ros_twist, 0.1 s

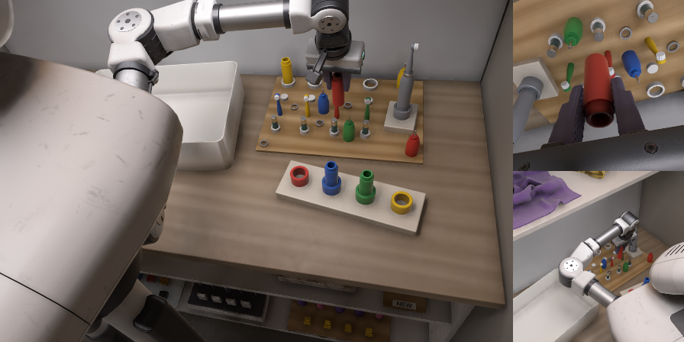R 746 -172 161, 23 1 -97, -8 100 -1, 27. Base. Camera 52 -391 800, 51 36 -78, 40 -90 -16

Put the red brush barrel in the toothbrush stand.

twist: {linear: {x: -0.226, y: 0.040, z: -0.004}, angular: {x: 0.04, y: -0.02, z: -0.10}}
gripper: {position: 0.000}
cmd_vel: {linear: {x: 0.000, y: 0.000}, angular: {z: 0.00}}
